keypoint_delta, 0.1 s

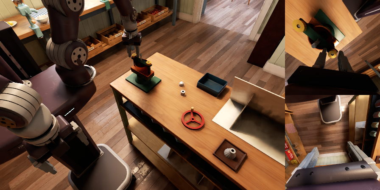R -241 428 171, 0 100 0, 66 0 75, 94. L -86 519 778, 0 100 1, -99 0 16, 38. Base. Camera 693, -5 75 66, 100 7 0

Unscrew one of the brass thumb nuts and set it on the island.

R500500500 L500500501512500526488500472
